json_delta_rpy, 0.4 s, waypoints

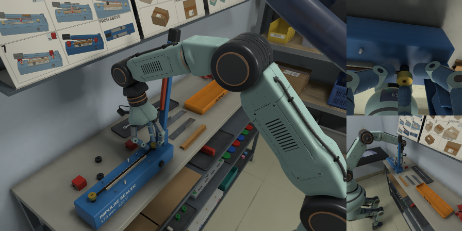R 480 -4 928, -29 -3 -96, -37 -92 14, 27, tips 0 -22 146, 19 11 146, -18 11 146. Base. Camera 51 494 1489, 47 -68 -57, -82 -58 1

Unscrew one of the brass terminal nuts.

{"arm": {"position": {"x": 0.3, "y": 0.1, "z": 0.2}, "rotation": {"roll": 0.0, "pitch": 0.0, "yaw": 0.2}, "grip": 0.12, "thumb": {"thumb_x": 0.0, "thumb_y": 7.4, "thumb_z": 0.1}, "index": {"index_x": -6.2, "index_y": -3.1, "index_z": 0.1}, "middle": {"middle_x": -0.2, "middle_y": -0.6, "middle_z": 0.4}}, "base": {"forward": -0.1, "left": 0.0, "turn_left": 0.0}}
